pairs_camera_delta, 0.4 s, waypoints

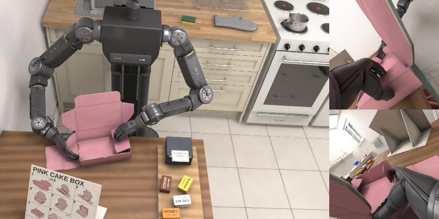R -393 155 1581, 92 5 39, 18 82 -54, 81, tips 12 -31 89, 18 110 89, 3 111 91, -10 111 87, -22 103 73. L -197 127 1612, -34 70 63, 89 2 46, 45, tips 13 -11 105, 17 -68 106, 3 -70 105, -10 -67 102, -23 -67 91. Base. Camera 2148, 10 -69 -72

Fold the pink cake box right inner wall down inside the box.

R: position x=+2 y=+7 z=+9 rotation rx=+4.2 ry=+1.0 rz=-0.3 thumb thumb_x=+1 thumb_y=+0 thumb_z=+0 index index_x=-1 index_y=-1 index_z=+1 middle middle_x=+0 middle_y=+0 middle_z=+0 ring ring_x=+0 ring_y=+0 ring_z=+0 little little_x=-17 little_y=+8 little_z=-15 | L: position x=+0 y=+5 z=+3 rotation rx=+2.3 ry=+4.1 rz=-3.3 grip=-17 thumb thumb_x=+0 thumb_y=-7 thumb_z=-1 index index_x=+0 index_y=+4 index_z=-1 middle middle_x=+0 middle_y=+2 middle_z=+0 ring ring_x=+0 ring_y=+1 ring_z=+0 little little_x=+0 little_y=+2 little_z=+0 | base forward=+0 left=+0 turn_left=+0.0
